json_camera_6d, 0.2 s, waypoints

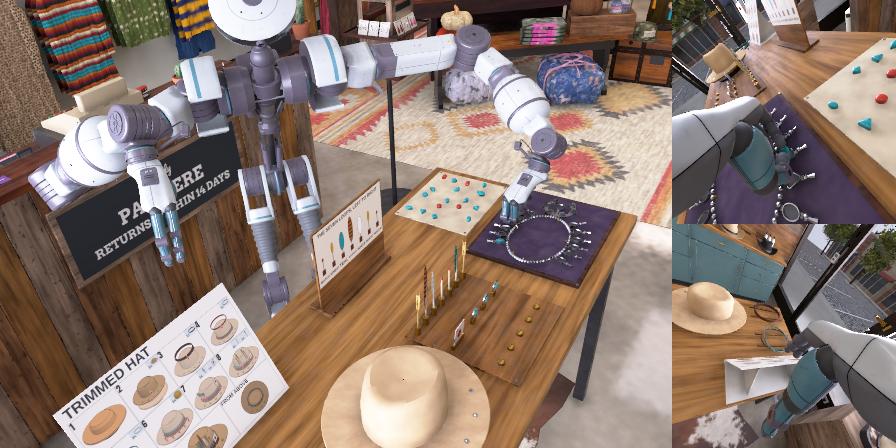R -348 28 1231, 10 82 56, 27 52 -81, 119, tips 21 -14 152, 30 130 154, 6 130 155. L 553 -13 1776, 9 80 59, 70 -47 53, 1, tips 24 -42 133, 27 -72 135, 9 -55 85. Base. Camera 1067, -10 -82 -56
{"right": {"position": [-0.348, 0.028, 1.231], "rotation": [0.957, -0.232, 0.173, 0.272, 0.521, -0.809], "gripper": 0.119, "thumb": [0.021, -0.014, 0.152], "index": [0.030, 0.130, 0.154], "middle": [0.006, 0.130, 0.155]}, "left": {"position": [0.553, -0.013, 1.776], "rotation": [-0.704, -0.371, 0.606, 0.705, -0.472, 0.530], "gripper": 0.001, "thumb": [0.024, -0.042, 0.133], "index": [0.027, -0.072, 0.135], "middle": [0.009, -0.055, 0.085]}, "base": [0.000, 0.000, 0.000]}

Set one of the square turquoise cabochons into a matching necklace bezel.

{"right": {"position": [-0.348, 0.027, 1.231], "rotation": [0.957, -0.232, 0.173, 0.272, 0.520, -0.809], "gripper": 0.119, "thumb": [0.021, -0.014, 0.152], "index": [0.030, 0.130, 0.154], "middle": [0.006, 0.130, 0.155]}, "left": {"position": [0.552, -0.009, 1.781], "rotation": [-0.704, -0.378, 0.601, 0.705, -0.476, 0.526], "gripper": 0.000, "thumb": [0.025, -0.045, 0.132], "index": [0.028, -0.070, 0.134], "middle": [0.009, -0.055, 0.085]}, "base": [0.000, 0.000, 0.000]}
